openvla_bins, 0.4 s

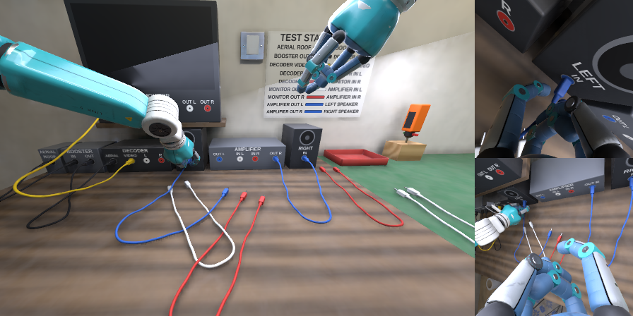R 129 -131 290, -45 54 71, 52 81 -29, 0, tips 0 17 97, 15 0 123, 0 -17 69, -15 0 123. L -167 19 523, -3 50 87, -3 -87 50, 0, tips 0 -17 96, 15 0 123, 0 16 69, -15 0 123. Base. Head 0 20. Camera 1061, 0 -94 -35

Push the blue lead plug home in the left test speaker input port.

128 128 128 128 128 128 0 128 128 128 128 128 128 128 128 128 128 128 128 145 119 81 129 143 133 0 128 128 128 128 128 128 128 128 128 128 128 128 128 128 128 128 128
